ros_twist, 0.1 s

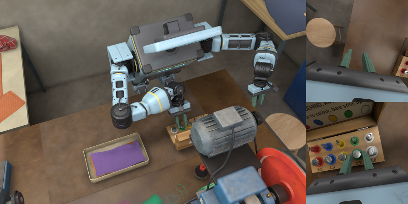R 444 -47 47, 47 0 -88, 0 -100 0, 31. L 511 360 113, 26 0 -96, 0 -100 0, 32. Base. Camera 1134 -468 1239, -58 22 -78, 37 93 -1

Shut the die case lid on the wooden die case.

right_twist: {linear: {x: -0.024, y: 0.011, z: 0.082}, angular: {x: 0.00, y: 0.00, z: 0.00}}
right_gripper: {position: 0.031}
left_twist: {linear: {x: 0.000, y: 0.000, z: 0.000}, angular: {x: 0.00, y: 0.00, z: 0.00}}
left_gripper: {position: 0.032}
cmd_vel: {linear: {x: 0.000, y: 0.000}, angular: {z: 0.00}}
